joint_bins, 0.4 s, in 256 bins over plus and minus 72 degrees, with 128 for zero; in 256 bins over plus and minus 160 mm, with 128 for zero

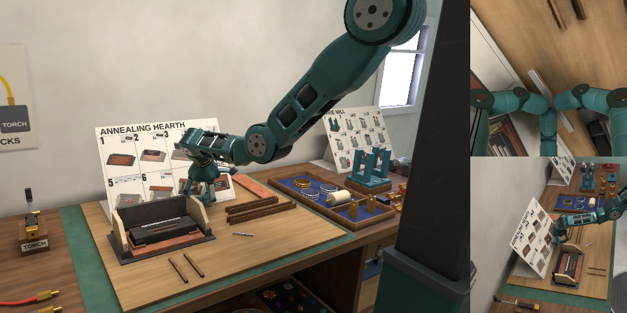R joints -18 34 52 -42 -73 -96, 594 85 841, 9 0 -100, -55 84 -5, 7, tips 0 -10 135, 13 8 136, -8 5 135. Torso joints 751. Base. Camera -322 524 1320, 82 -49 -30, -51 -86 3

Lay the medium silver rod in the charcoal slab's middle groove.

120 125 157 128 100 122 0 128 128 128 128 128 128 128 128 127 128 128 128 128
